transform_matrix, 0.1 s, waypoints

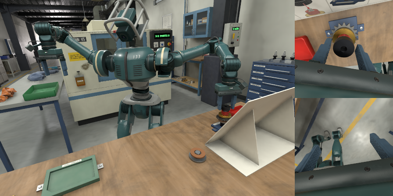R 382 -292 323, 0 0 -100, 0 -100 0, 110. L 219 554 121, -1 2 -100, 30 -95 -2, 54. Base. Camera 992 395 456, -89 -29 -36, -29 96 -6
right matrix: 1.000 0.000 0.001 0.382 0.000 -1.000 0.000 -0.292 0.001 0.000 -1.000 0.323; gripper: 0.110
left matrix: 0.952 0.305 -0.009 0.219 0.305 -0.952 0.016 0.554 -0.004 -0.018 -1.000 0.121; gripper: 0.054
base: 0.000 0.000 0.000

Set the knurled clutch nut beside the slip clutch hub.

right matrix: 1.000 0.000 0.000 0.382 0.000 -1.000 0.000 -0.292 0.000 0.000 -1.000 0.323
left matrix: 0.951 0.309 -0.010 0.219 0.309 -0.951 0.016 0.554 -0.005 -0.019 -1.000 0.121; gripper: 0.030
base: 0.000 0.000 0.001
